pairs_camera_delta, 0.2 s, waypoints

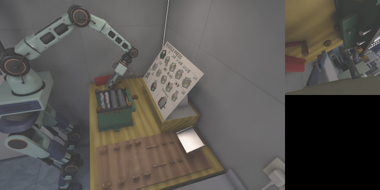R -233 -56 1023, -59 78 20, 20 38 -90, 53. Base. Camera 700, 4 -79 -62

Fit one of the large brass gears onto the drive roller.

position x=-10 y=+25 z=+21 rotation rx=+8.2 ry=-10.7 rz=+4.4 | base forward=+0 left=+0 turn_left=+0.0
